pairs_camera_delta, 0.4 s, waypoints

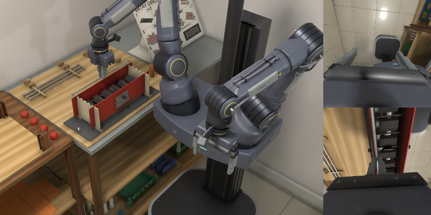R -246 -135 1716, -2 76 65, 77 43 -48, 5. L 153 154 1220, -1 76 65, -77 -42 48, 110. Base. Camera 1178, 2 -76 -64

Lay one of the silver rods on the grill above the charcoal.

R: position x=+62 y=+28 z=-24 rotation rx=-0.2 ry=+0.2 rz=-0.3 grip=-5 | L: position x=+1 y=+0 z=+0
